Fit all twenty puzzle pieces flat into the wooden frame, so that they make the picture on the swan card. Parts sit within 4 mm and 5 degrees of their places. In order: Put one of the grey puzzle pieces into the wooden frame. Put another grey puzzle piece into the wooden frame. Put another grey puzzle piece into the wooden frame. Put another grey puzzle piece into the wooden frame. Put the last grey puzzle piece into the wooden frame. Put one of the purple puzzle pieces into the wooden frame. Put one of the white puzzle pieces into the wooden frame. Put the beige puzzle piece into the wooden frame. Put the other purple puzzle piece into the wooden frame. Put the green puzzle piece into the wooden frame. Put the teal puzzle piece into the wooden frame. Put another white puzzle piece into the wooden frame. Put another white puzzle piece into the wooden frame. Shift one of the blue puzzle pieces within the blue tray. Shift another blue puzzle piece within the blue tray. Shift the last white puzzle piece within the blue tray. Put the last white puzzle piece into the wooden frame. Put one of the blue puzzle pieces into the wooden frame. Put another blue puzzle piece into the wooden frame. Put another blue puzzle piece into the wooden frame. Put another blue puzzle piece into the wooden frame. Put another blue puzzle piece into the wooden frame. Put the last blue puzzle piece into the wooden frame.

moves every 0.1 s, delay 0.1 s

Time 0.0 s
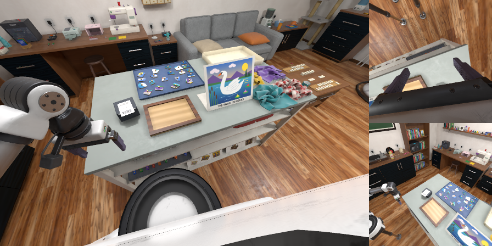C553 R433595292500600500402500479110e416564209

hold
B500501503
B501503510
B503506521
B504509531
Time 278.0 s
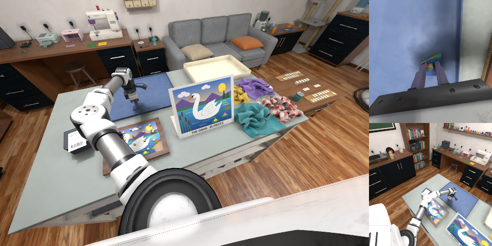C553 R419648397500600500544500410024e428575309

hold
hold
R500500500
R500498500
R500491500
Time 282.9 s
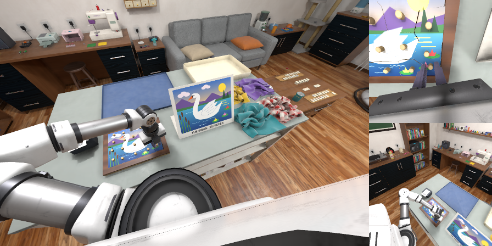C553 R462645325500600500583500555019e410550262

R500480499
R500466500e500493486
R499453500500500500515e499496481
R495444499e500495478
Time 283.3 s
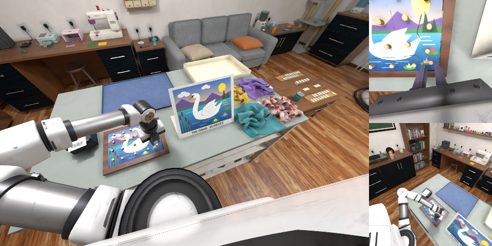C553 R462633325500600500583500555019e410547256

R489440498500500500532e500498477
R478444497e501497473
R467454496499500499540
R459473495
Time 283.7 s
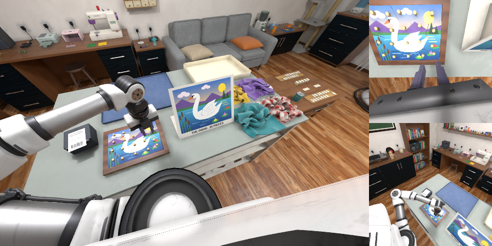C553 R455609324500600501583500555040e411544244

R458490495
R466499496
R476501498
R488500499
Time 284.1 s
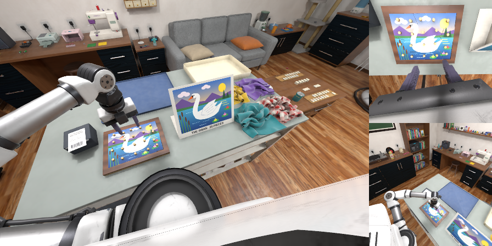C553 R440604321501600500583500555059e411546236

hold
R500500500
hold
hold
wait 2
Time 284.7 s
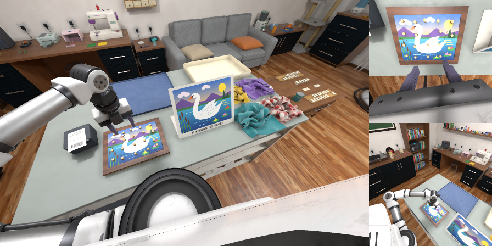C553 R438604321500600500583500555059e411546236

R501500500
hold
hold
hold
hold
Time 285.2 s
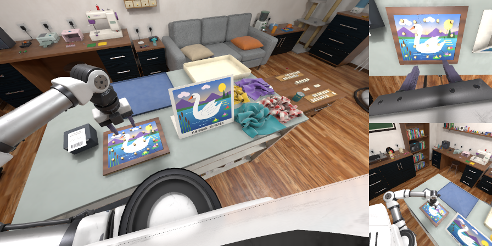C553 R438604321500600500583500555059e411546236

hold
hold
hold
hold
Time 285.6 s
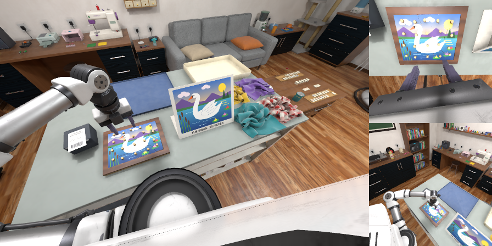C553 R438604321500600500583500555059e411546236

done
